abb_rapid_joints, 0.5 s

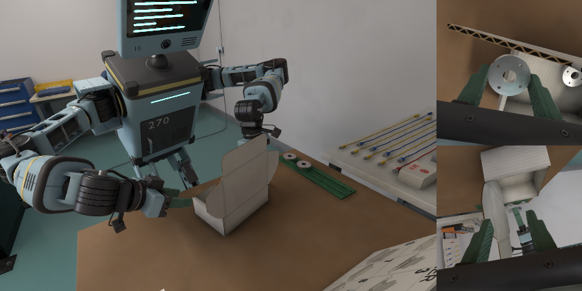R joints 112 53 -87 82 -40 69 -78, 559 -205 188, -7 82 -57, -100 -9 0, 46. L joints 126 28 -104 101 85 -77 81, 530 112 118, 17 3 -98, 11 -99 -1, 54. Torso joints 393. Base. Camera 1008 -389 575, -72 51 -46, 61 79 -9
T_ROB_R: MoveAbsJ [111.7,52.9,-86.8,82.1,-40.1,68.8,-77.6], vmax, fine, tool0;
T_ROB_R: g_MoveTo 46.0;
T_ROB_L: MoveAbsJ [126.2,28.1,-104.1,101.4,85.0,-77.4,80.5], vmax, fine, tool0;
T_ROB_L: g_MoveTo 53.5;
Set_torso [392.8];
Set_base [0.0,0.0,0.0];

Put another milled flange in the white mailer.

T_ROB_R: MoveAbsJ [111.6,52.9,-86.9,82.2,-40.1,68.8,-77.6], vmax, fine, tool0;
T_ROB_L: MoveAbsJ [116.6,16.4,-107.0,90.5,78.0,-71.5,83.6], vmax, fine, tool0;
T_ROB_L: g_MoveTo 42.1;
